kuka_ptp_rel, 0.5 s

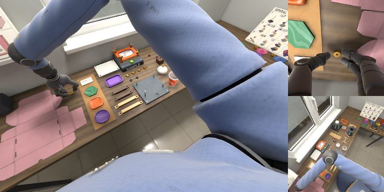R joints 108 -19 -117 87 -56 4 85, 661 393 46, 23 10 -97, -39 92 0, 32, tips 0 -28 176, 15 26 178, -15 26 178. Torso joints 606. Base. Camera 126 -13 649, 55 -11 -83, -19 -98 0

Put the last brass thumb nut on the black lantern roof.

PTP_REL {A1 -2.31, A2 0.54, A3 1.73, A4 -1.60, A5 -2.45, A6 -1.39, A7 -2.22}
